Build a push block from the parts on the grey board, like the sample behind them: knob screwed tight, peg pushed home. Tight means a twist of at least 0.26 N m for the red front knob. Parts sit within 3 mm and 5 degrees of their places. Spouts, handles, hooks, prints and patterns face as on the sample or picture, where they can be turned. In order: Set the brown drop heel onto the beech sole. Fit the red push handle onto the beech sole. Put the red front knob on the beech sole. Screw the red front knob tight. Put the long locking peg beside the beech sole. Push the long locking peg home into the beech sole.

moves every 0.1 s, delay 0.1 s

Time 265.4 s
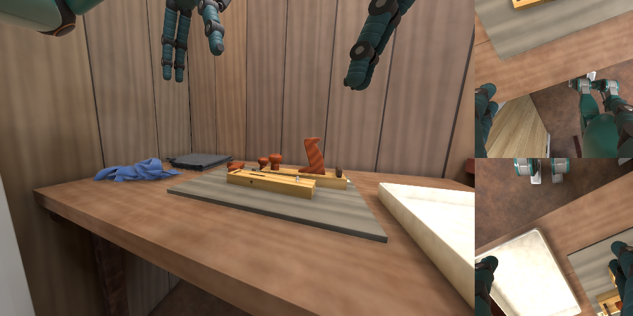C510 R543486282500600500435500576126t500425646i512574647m488574647e594438228 L482472322500600501566500425126t500575645i512426647m488426647e414446332 E549510

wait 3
L501501501500499499500
L501501502500498499500
L501501503500497499500
L501501504500496498500
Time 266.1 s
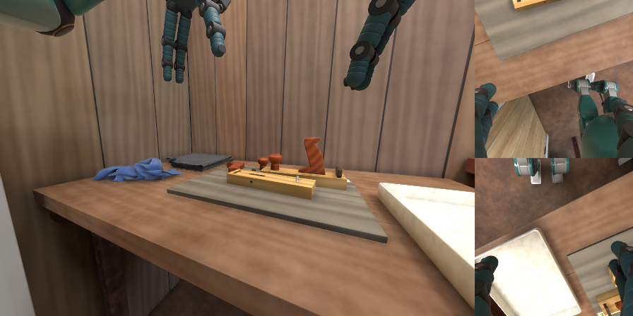C510 R543486282500600500435500576126t500425646i512574647m488574647e594438228 L482473322501600501567500426126t500575645i512426647m488426647e414446332 E549510

L502502504500495497500
L502502505500495497500
L503503506500494497500e497506501
L504503507499493496500e498507501
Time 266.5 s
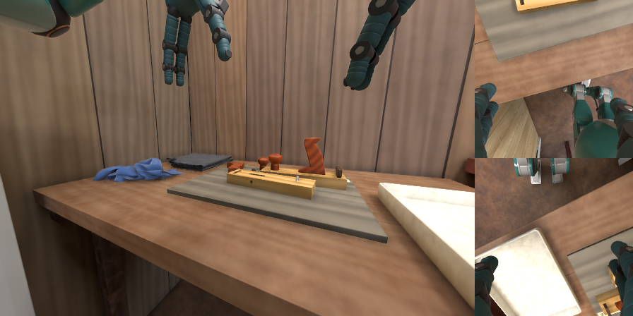C510 R543486282500600500435500576126t500425646i512574647m488574647e594438228 L483474324505600501572497431126t500575645i512426647m488426647e412446331 E549510

L504503507499493496500e496506500
L504504508499493496500e496508501
L505505509499492495500e496509501
L506505509499492494500e495509500
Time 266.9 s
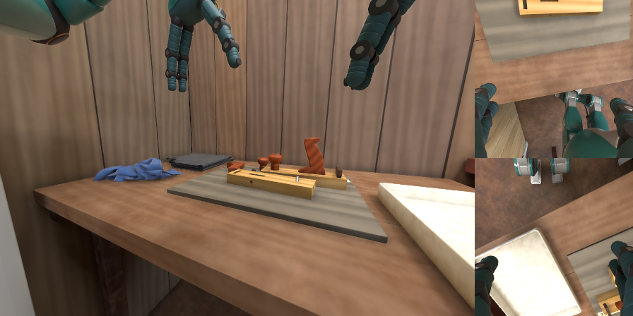C510 R543486282500600500435500576126t500425646i512574647m488574647e594438228 L485475328511599500579491439126t500575645i512426647m488426647e411450332 E549510

L507506510498491494500e496510501
L508507510497491494500e497512502
L509507510497491493500e498513502
L510508511497491493500e499514503
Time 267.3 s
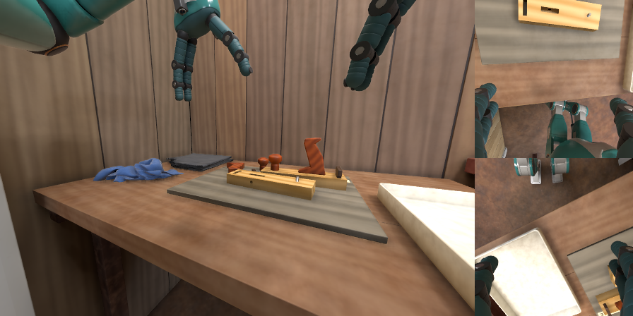C510 R543486282500600500435500576126t500425646i512574647m488574647e594438228 L489478332521598498586480452126t500575645i512426647m488426647e409455332 E549510

L512507511497491493500e502515505
L514508510496491493500e502515505
L515509509496492493500e502516505
L517509509496492493500e504516506
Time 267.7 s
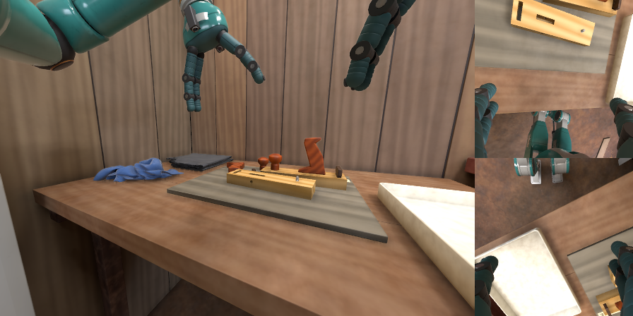C510 R543486282500600500435500576126t500425646i512574647m488574647e594438228 L495482337532595496588469465126t500575645i512426647m488426647e410462335 E549510

L519509508495493493500e509516508
L521509507495493493500e510515508
L524509506495494494500e511514509
L525509504494495494500e514515510
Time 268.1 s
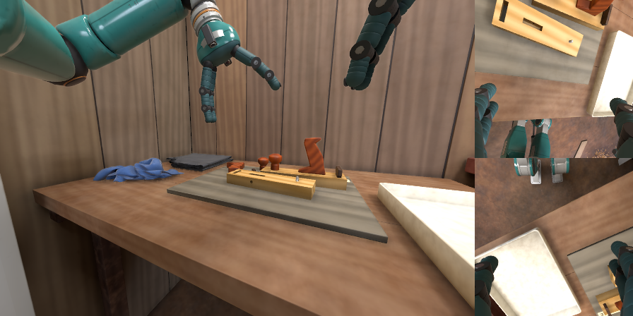C510 R543486282500600500435500576126t500425646i512574647m488574647e594438228 L503485340540591494588460476126t500575645i512426647m488426647e413466337 E549510

Re500500500 L527508502494495494500e516515510
L529508501495496494500e518515510
L531506498496497495500e521511511
L532506496496497496500e523509511
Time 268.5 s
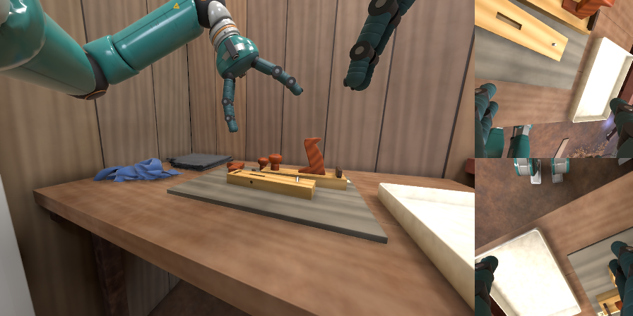C510 R543486282500600500435500576126t500425646i512574647m488574647e594438228 L517489340549587489585450486126t500575645i512426647m488426647e422473343 E549510

L532505495496498496500e522508510
L532503493496498496500e522504509
L532504491496499497500e524503509
L532503490497499497500e524500508
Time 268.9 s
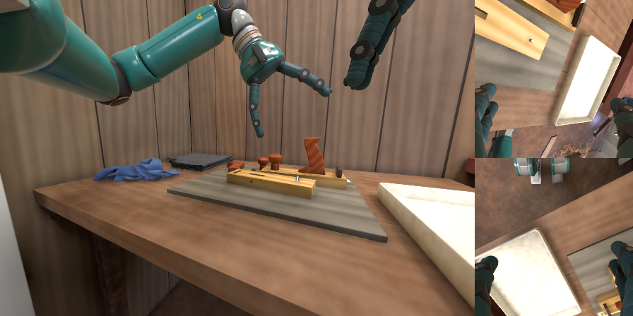C510 R543486282500600500435500576126t500425646i512574647m488574647e594438228 L529490338553584485583446491126t500575645i512426647m488426647e430475346 E549510

L531502489e524497507
L530501487499500498500e524493506
L529500487e523494506
L527500487e523493505
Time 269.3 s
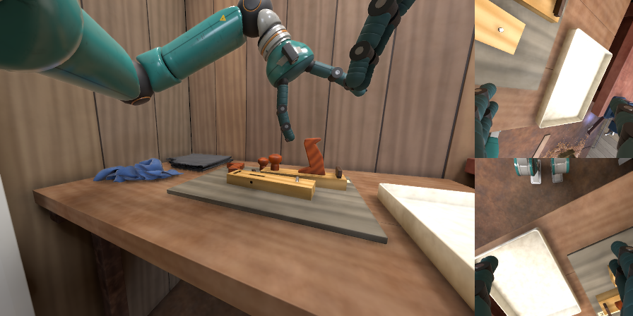C510 R543486282500600500435500576126t500425646i512574647m488574647e594438228 L544491332555582483582443493126t500575645i512426647m488426647e443473350 E549510

L525499487500500499500e523489503
L524498487501500498500e520487502
L521500487502501499500e519489502
L519500488e519488501
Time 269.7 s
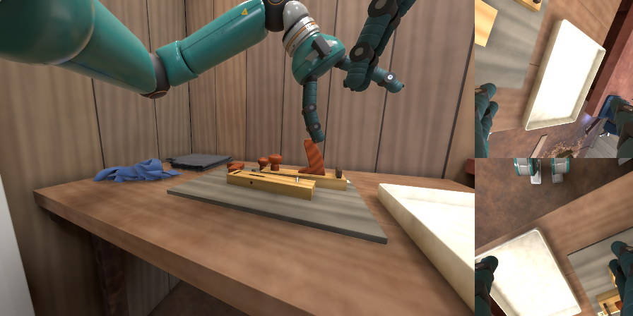C510 R543487282500600500435500576126t500425646i512574647m488574647e594438228 L553491327556581484581442492126t500575645i512426647m488426647e451470351 E549510

L518498489502500499500e517487500
L516499490502500499500e516487499
L514500491502500500500e515487499
L512499492502500500500e512487499
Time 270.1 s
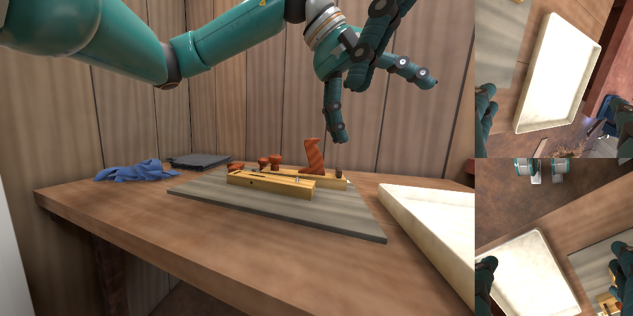C510 R542487282500600500435500576126t500425646i512574647m488574647e594439228 L561491322556581486581442490126t500575645i512426647m488426647e458465351 E549510

L510499493502500500500e510490499
L509497495502500500500e508490499
L508499496502500500500e507492499
L506500496502500500500e506494499
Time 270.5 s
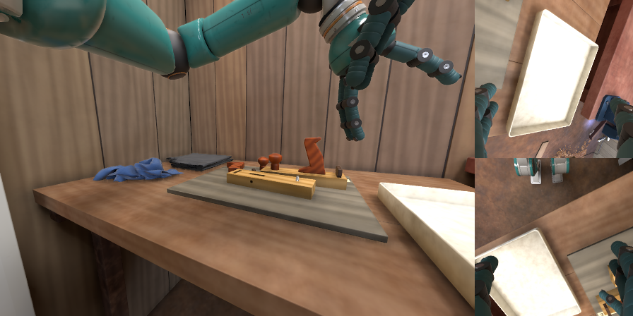C510 R543486282500600500435500576126t500425646i512574647m488574647e594438228 L565490320556582489581443488126t500575645i512426647m488426647e463459350 E549510

L505499497e504493499
L504500498501500500500e504495499
L502500499e503496499
L501500499
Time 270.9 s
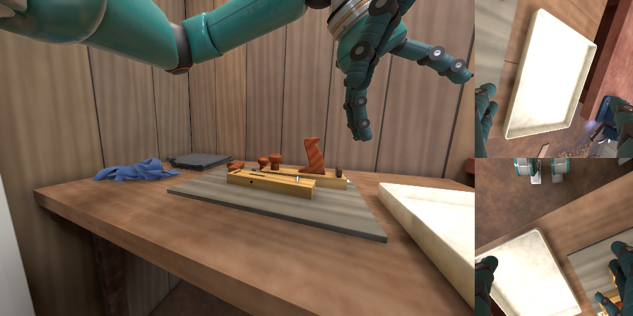C510 R543486282500600500435500576126t500425646i512574647m488574647e594438228 L567490319556582490581443487126t500575645i512426647m488426647e465457350 E549510

hold
hold
R506506492t500506500i500494500m500494500 L499503489t500494500i500506500m500506500
R514514484500499500500t500512500i500488500m500488500 L497508477t500488500i500512500m500512500
R525521478500498500500t500511500i500489500m500489500 L496514463501500500500t500488500i500512500m500512500
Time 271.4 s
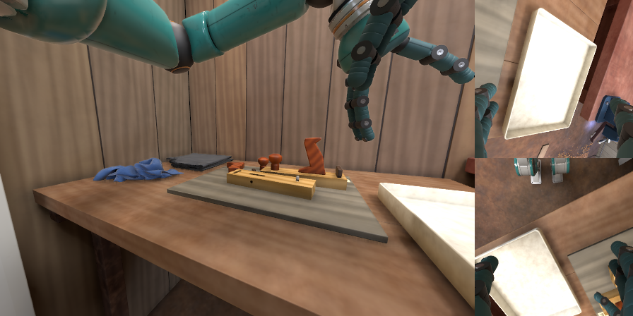C510 R544488280500600500435500576125t500428646i512570647m488570647e598440224 L567491315557582490581443487125t500572646i512430647m488430647e467457349 E549510

R534525476t500509499i500490499m500490499 L496517456t500490500i500511500m500511500
R542525480500499500500t500507500i500489500m500489500 L496516460t500493500i500511500m500511500
R548522487500499500500t500506500i500489500m500489500e521516466 L497511471t500495500i500511500m500511500
R551518495t500506500i500488500m500488500e516511469 L498505485t500495500i500511500m500511500
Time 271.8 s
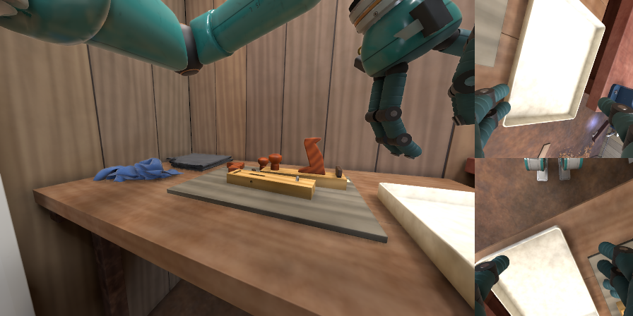C510 R557497272500600501434499575101t500440646i512558647m488558647e606446214 L566497301557582491581443486100t500560646i512442647m488442647e472458349 E549510

R552514501499499500500t500506500i500489500m500489500 L499502496t500494500i500511500m500511500
R553512506t500507500i500489500m500489500 Lt500493500i500511500m500511500
R553511509500498499500t500508500i500488500m500488500 Lt500492500i500511500m500511500
R552510510500497499500t500509500i500495500m500495500 Lt500491500i500512500m500512500
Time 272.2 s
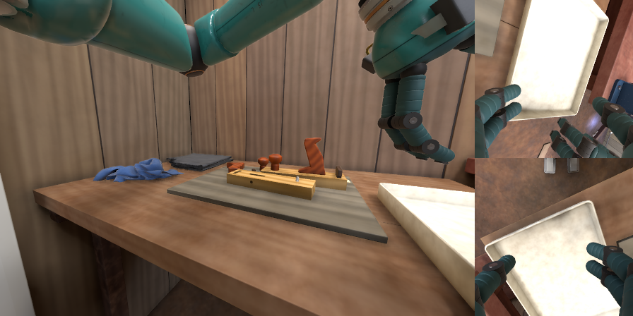C510 R582504272499600500432500574077t500448646i512543647m488543647e612453202 L565498297557582491581442487078t500552646i512457647m488457647e474459349 E549510

R553511510500496500500t500509500i500495500m500495500 Lt500491500i500512500m500512500
R553512510500495500500t500509500i500497500m500497500 Lt500491500i500512500m500512500
R552513510500494500500t500509500e501508501 Lt500491500i500513500m500513500
R551514510501493499500t500506499i500492499m500492499e500507506 Lt500489500i500511500m500511500
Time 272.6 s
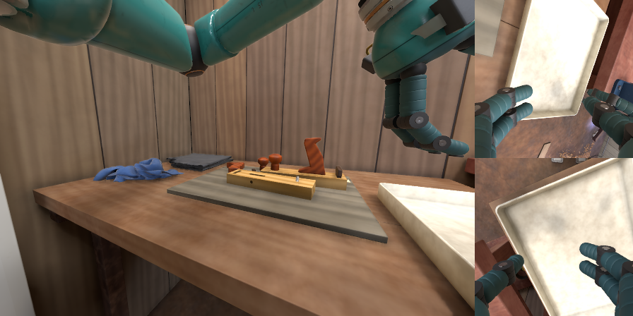C510 R603509275499600500429500570062t500457646i512537647m488537647e613457201 L565498297557582491581443487057t500543646i512469647m488469647e474459349 E549510

R548513510501493499500t500502500i500499500m500499500e499509509 Lt500488500i500506500m500506500
R540510508500493499500t500508499i500494499m500494499e497505511 Lt500487500i500504500m500504500
R529509506500494499500t500501500i500503500m500503500e497504509 Lt500487500
R515505504 Lt500492498i500508498m500508498
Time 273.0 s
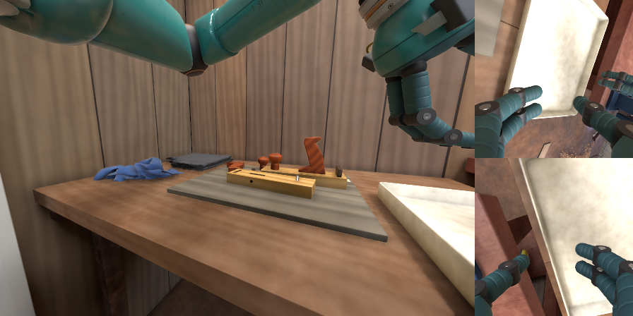C510 R623514279500600500422500562052t500464646i512533646m488533646e613460205 L565498297557582491581443487033t500530646i512479647m488479647e474458349 E549510

Lt500496500i500501500m500501500
Lt500498500
R500499500
Lt500499500
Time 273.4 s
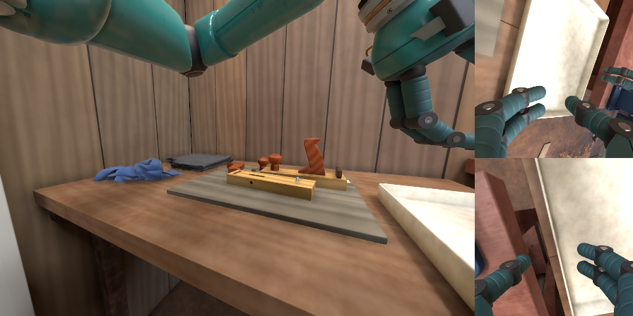C510 R627516280500600500420500560054t500464645i512535646m488535646e612461206 L565499297557582491581443487022t500521646i512482647m488482647e474459349 E549510

Li500499500m500499500 B503503506
B508509517
B514516530
B520522541
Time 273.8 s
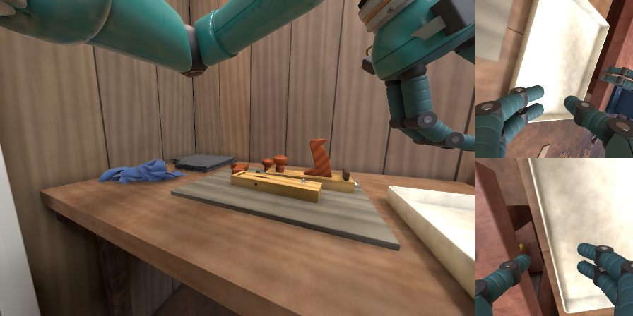C509 R627516280501600501420500560054t500464645i512535646m488535646e612461204 L565498297557582491581443486023t500521646i512481647m488481647e476459348 E549510

B524527550
B527531558
B529535564
B531537568
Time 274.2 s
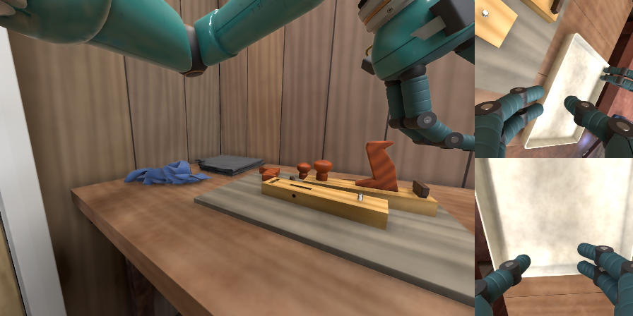C509 R627516280500600500420500560054t500464645i512535646m488535646e612461206 L565498297557582491581443486023t500521646i512481647m488481647e474459349 E549510

B532537569
B531537568
B529535564
B527532559
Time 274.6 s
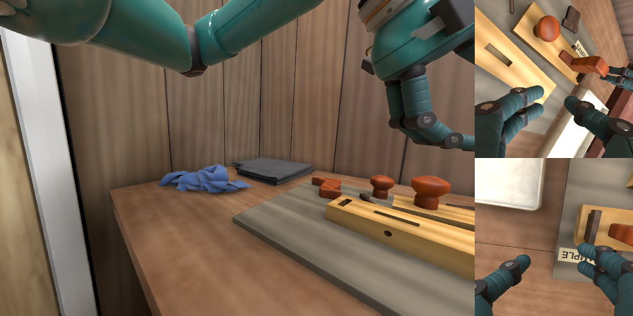C510 R627516280500600500420500560054t500464645i512535646m488535646e612461200 L565499297557582491581443487023t500521646i512481647m488481647e477459346 E549510

B524527551
B520522542
B514516531
L500499498 B509510519
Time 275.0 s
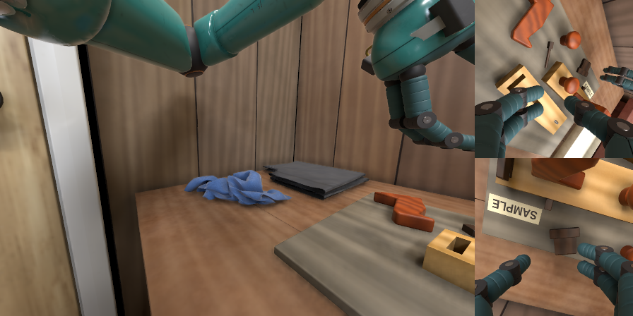C510 R627516280501600500420501560054t500464645i512535646m488535646e612461203 L565499297557582491581442487023t500521646i512481647m488481647e476459347 E549510

hold
hold
B500500500
E491502
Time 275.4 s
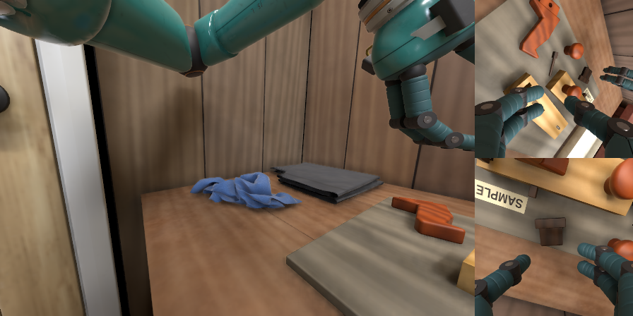C509 R627516280501600500420500560054t500464645i512535646m488535646e612461206 L565498297557582491581443486023t500521646i512481647m488481647e474459349 E549510

E467506
E434512
E400519
E375523
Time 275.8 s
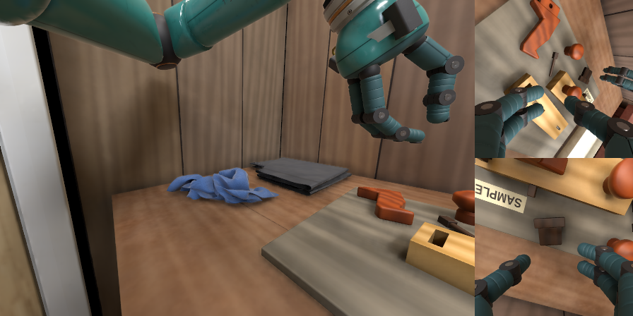C511 R617515300501600500411500546054t500464645i512535646m488535646e614460225 L553498306557582501582443500023t500521646i512481647m488481647e455458343 E540511

E364525
E368525
E386522
E417516
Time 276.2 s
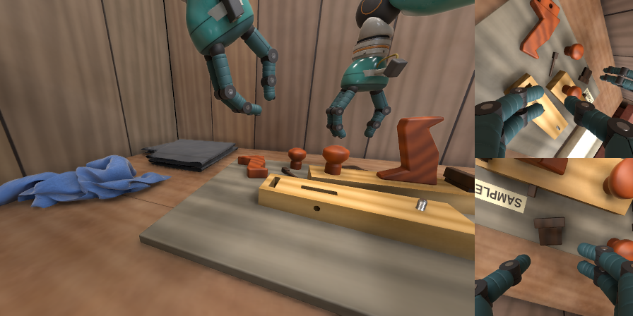C517 R560513351500600501400500492054t500464645i512535646m488535646e598458286 L502495322548582531569443544023t500521646i512481647m488481647e400456301 E507517

hold
hold
hold
hold
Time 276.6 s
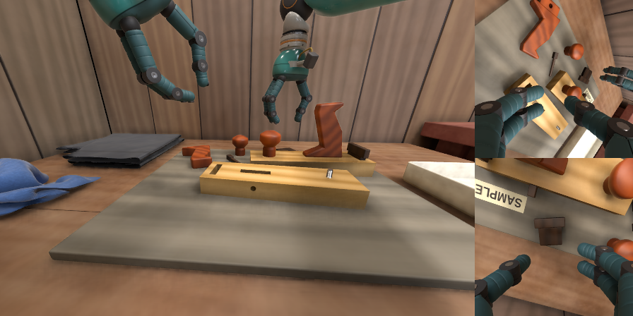C520 R531512361500600501405500470054t500464645i512535646m488535646e583457306 L481494321540582541558443558023t500521646i512481647m488481647e386455277 E495520

hold
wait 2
R501509500 L502499502
R503519500 L504497505500499500500
R504524501
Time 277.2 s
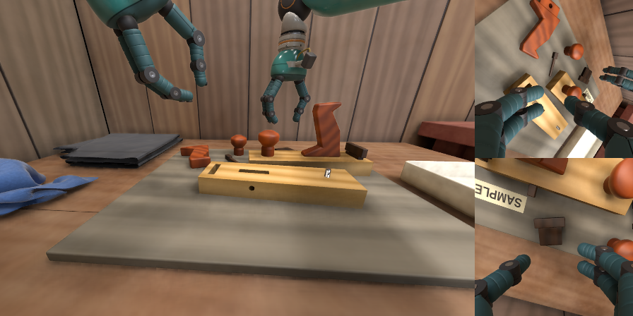C520 R531513361500600501405500470054t500464645i512535646m488535646e583458306 L481494321540582541558442558023t500521646i512481647m488481647e386455277 E495520

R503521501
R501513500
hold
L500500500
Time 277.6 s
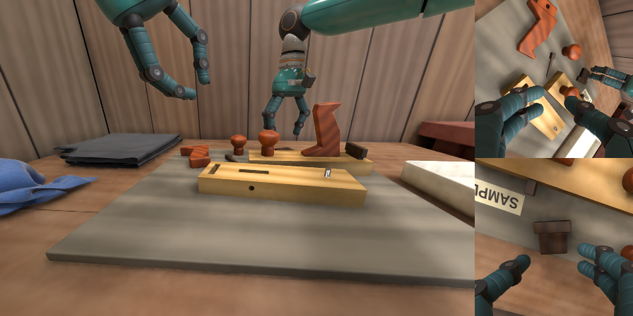C520 R532521362500600501405500470054t500464645i512535646m488535646e584462306 L482494322540582541557443558023t500521646i512481647m488481647e387454278 E495520

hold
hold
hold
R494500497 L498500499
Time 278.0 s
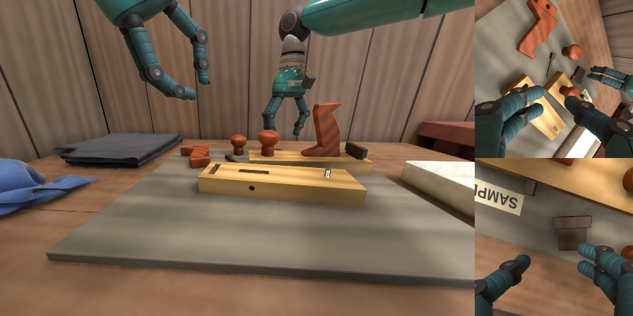C520 R532521362500600501405500470054t500464645i512535646m488535646e584462306 L482494322540582541557443559023t500521646i512481647m488481647e387454278 E495520

R488500493 L496499499
R485500491
R486500492500501500500
R491500495
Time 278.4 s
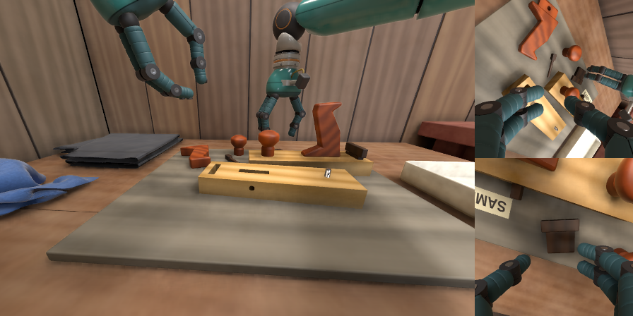C520 R527521359500600501405500470054t500464645i512535646m488535646e583462307 L481493322540582542557442559023t500521646i512481647m488481647e387454277 E495520

hold
R500500500
hold
R500502500
R500508500500500501500
R500515500
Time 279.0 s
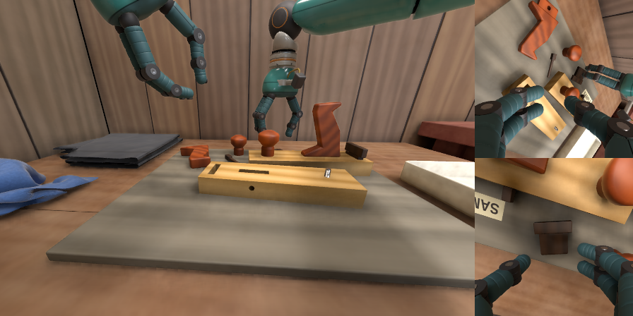C520 R526521358500600501404500471054t500464645i512535646m488535646e582462307 L481493322540582541557443559023t500521646i512481647m488481647e387454277 E495520

R500519500
R499519500e500506500
R500517500
R500514500
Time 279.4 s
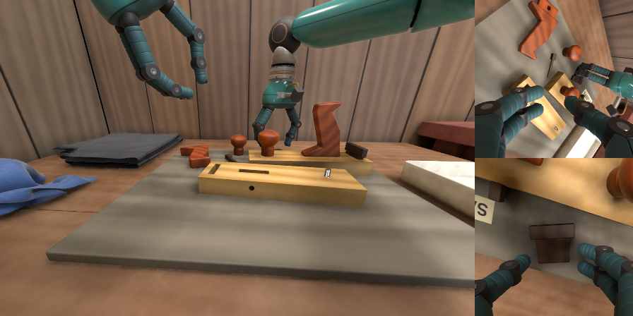C520 R526529358499600500404500471054t500464645i512535646m488535646e582466307 L481493322540582541557443559023t500521646i512481647m488481647e387454277 E495520

R500509500
hold
Rt500504500i500496500m500496500
Rt500505500i500495500m500495500
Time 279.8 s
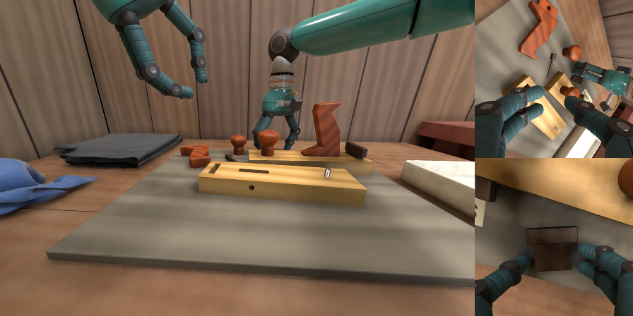C520 R526532358499600501404500471053t500464645i512535646m488535646e582467307 L481493322540582542557443558023t500521646i512481647m488481647e387454277 E495520

hold
Rt500505500i500495500m500495500
Rt500505500i500495500m500495500
Rt500505500
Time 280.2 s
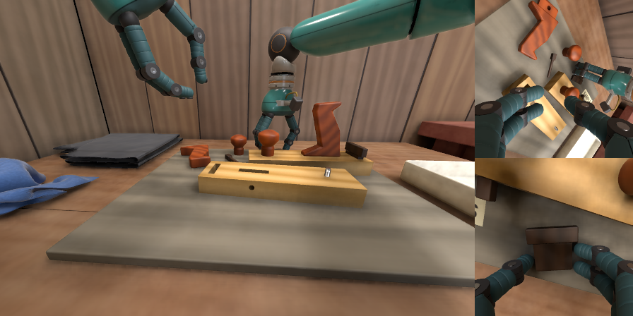C520 R526532358500600501404500471045t500468645i512530646m488530646e582467307 L481493322540582541557443558023t500521646i512481647m488481647e387454277 E495520

Rt500505500i500495500m500495500
Rt500501500i500495500m500499500
Rt500502499i500499500m500499500
Rt500507498i500497499m500496499
Rt500512497i500494498m500493498
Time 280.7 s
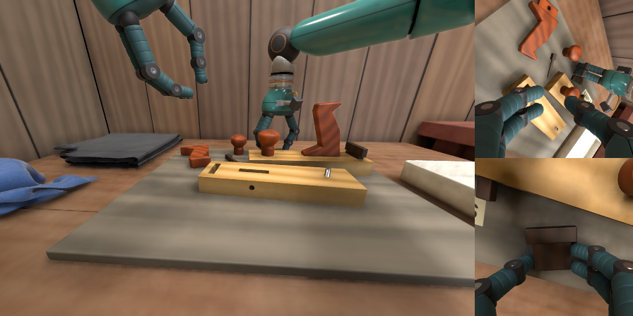C520 R526532358500600501404500471040t500470645i512527646m488527646e582467307 L481493322540582541557443559023t500521646i512481647m488481647e387454277 E495520

Rt500512497i500493498m500492498
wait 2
R500491500 L499500500500499499500
R499482499499501501500
R495476498497505503500 L499500500500499499500
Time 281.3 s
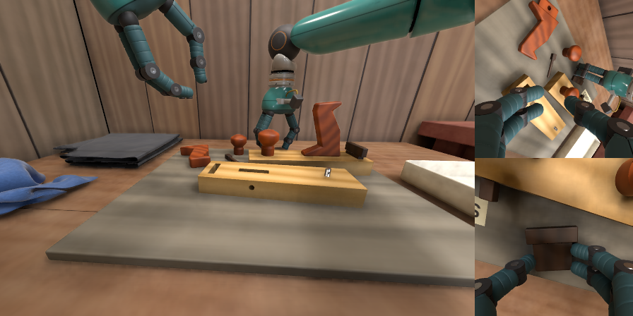C520 R525530358499600501404499471039t500471645i512527646m488527646e582466307 L481493322540582542556442559023t500521646i512481647m488481647e386454277 E495520

R491478496493508504500
R488481495491511505500
R486485495490513506500
R487487494489514506500
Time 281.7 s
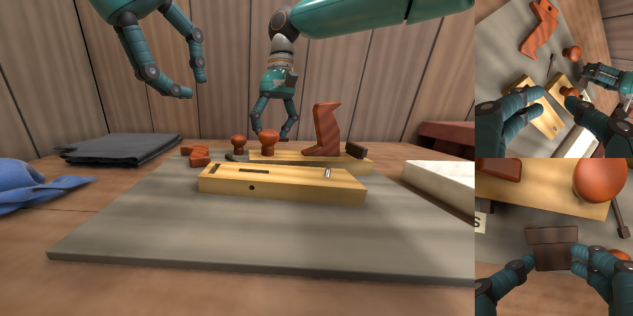C520 R520520356491599489401489487039t500471645i512527646m488527646e579464308 L481493322540581542556442559023t500521646i512481647m488481647e386454276 E495520

R487488494489513506500
R488489494489513506500
R489491495488513505500
R490493495488513504500
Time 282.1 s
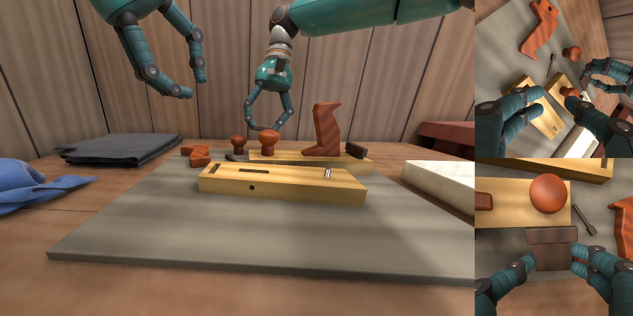C520 R516516353480595478402481507039t500471645i512527646m488527646e576464309 L481493322540581542556442559023t500521646i512481647m488481647e386454276 E495520

R491493495488512504500e493500501
R493494495487512504500
R493495495487512503500
R493497495486512503500
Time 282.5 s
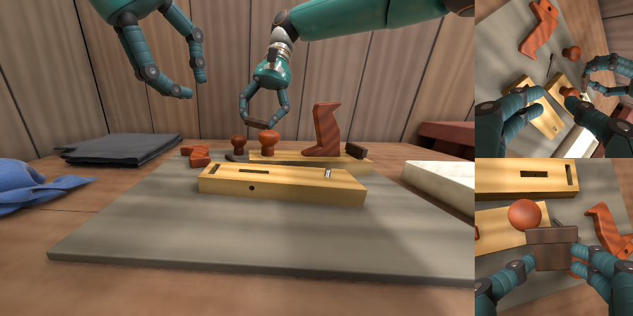C520 R512513351469589465406479528039t500471645i512527646m488527646e573465309 L481493322540581542556442559023t500521646i512481647m488481647e386454276 E495520

R494496496486511503500
R495497495486511503500
R495498494486511502500
R494499493486511502500
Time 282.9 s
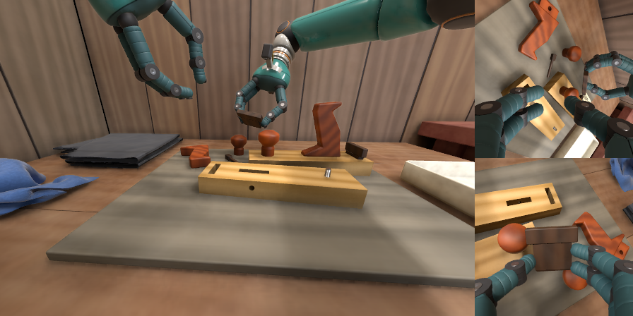C520 R509511348459579454414483548039t500471645i512527646m488527646e570468310 L481493322540581542556442559023t500521646i512481647m488481647e386454276 E495520

R491498491486510502500
R487498487486510502500
R482499483486510502500
R476499476487509502500e512510497
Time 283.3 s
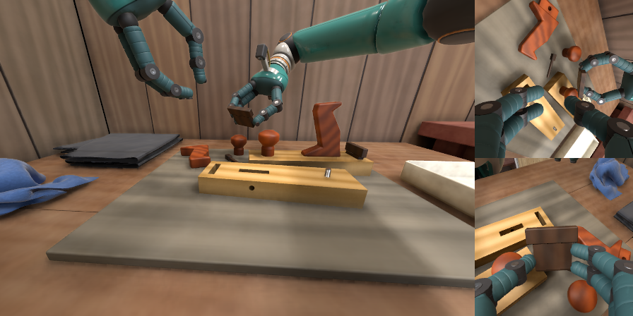C520 R504510343449567446423492563039t500471645i512527646m488527646e570472310 L481493322540581542556442559023t500521646i512481647m488481647e386454276 E495520

R471499470489508501500
R474499473493505501500
R481500481497502501500
R489501490
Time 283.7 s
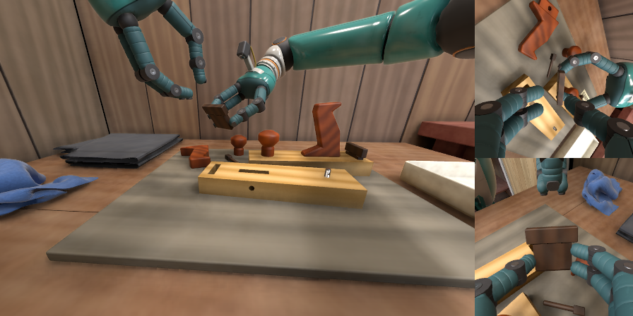C520 R492510332442558443430500571039t500471645i512527646m488527646e575476308 L481493322540581542556442559023t500521646i512481647m488481647e386454276 E495520

hold
hold
hold
L504507502
L507514505
